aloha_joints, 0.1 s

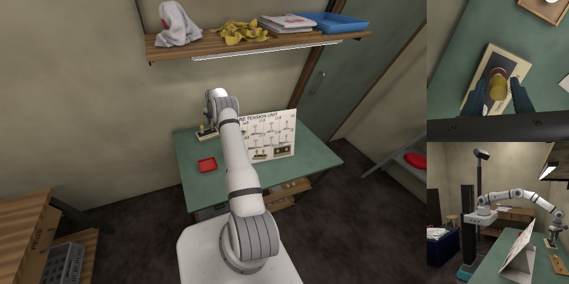R joints 9 69 49 0 62 43, 781 -118 90, 0 0 -100, -79 -61 0, 35. Torso joints 579. Base. Head -18 48. Camera -1 126 809, 64 -21 -74, -31 -95 0
[0.162, 1.207, 0.860, -0.002, 1.077, 0.754, 0.31, 0.579, 0.000, 0.000, 0.000, -0.312, 0.836]

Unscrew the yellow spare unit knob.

[0.162, 1.208, 0.855, -0.001, 1.081, 1.242, 0.31, 0.579, 0.000, 0.000, 0.000, -0.311, 0.836]
